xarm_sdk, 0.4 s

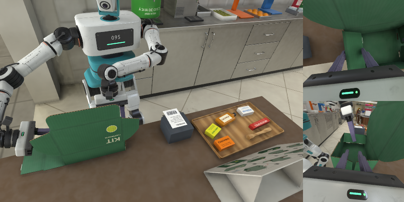R 495 -343 873, 13 94 -30, 99 -16 -5, 37. L 524 -148 860, 31 -5 -95, -14 -99 1, 64. Base. Camera 1042 -278 1502, -64 38 -67, 46 89 6
right.set_servo_cartesian([495.3, -343.3, 873.1, -170.5, -72.1, 72.0])
right.set_gripper_position(248)
left.set_servo_cartesian([523.8, -148.3, 860.4, 179.6, -18.3, -8.1])
left.set_gripper_position(428)
base.move(0.0, 0.0, 0.0)

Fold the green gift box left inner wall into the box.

right.set_servo_cartesian([494.6, -343.3, 865.4, -168.9, -71.6, 70.4])
right.set_gripper_position(253)
left.set_servo_cartesian([526.5, -135.6, 825.0, 180.1, -17.9, -8.0])
left.set_gripper_position(204)
